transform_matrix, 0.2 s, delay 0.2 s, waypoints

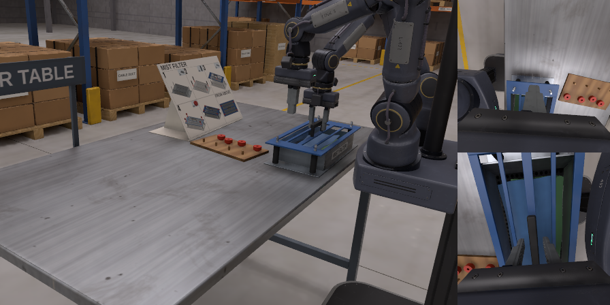R 338 21 105, 0 0 -100, -100 1 0, 36. L 337 263 206, 0 0 -100, 100 -1 0, 0. Base. Camera -144 1409 491, 49 -81 -33, -85 -53 5
right matrix: -0.008 -1.000 -0.001 0.338 -1.000 0.008 0.000 0.021 0.000 0.001 -1.000 0.105; gripper: 0.036
left matrix: 0.005 1.000 0.003 0.337 1.000 -0.005 -0.003 0.263 -0.003 0.003 -1.000 0.206; gripper: 0.000
base: 0.000 0.000 0.000

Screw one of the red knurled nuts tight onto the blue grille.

right matrix: -0.008 -1.000 -0.004 0.336 -1.000 0.008 -0.005 0.021 0.005 0.004 -1.000 0.143
left matrix: 0.006 1.000 0.000 0.336 1.000 -0.006 0.000 0.264 0.000 0.000 -1.000 0.206
base: 0.000 0.001 -0.001
